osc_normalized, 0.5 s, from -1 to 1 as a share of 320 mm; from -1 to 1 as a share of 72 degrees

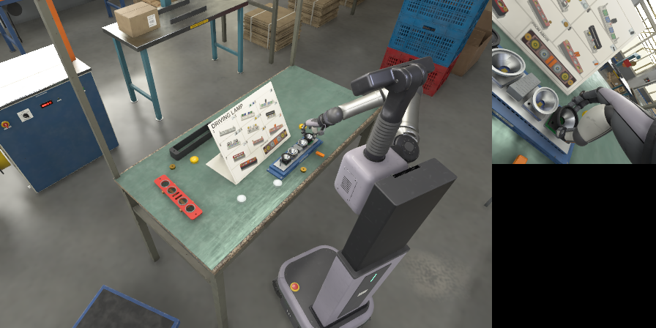R 485 -96 874, 1 1 -100, 95 32 1, 38, tips 12 13 104, 20 63 105, 5 64 105, -8 37 46. Base. Camera -415 685 1915, 61 -30 -74, -43 -90 1

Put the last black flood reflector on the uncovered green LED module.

[-0.003, -0.002, -0.012, 0.000, 0.000, 0.000, 0.42, 0.000, 0.000, 0.000, 0.000, 0.000, 0.000, 0.000, 0.000, 0.000, 0.000, 0.000, 0.000, 0.000, 0.000, 0.000]
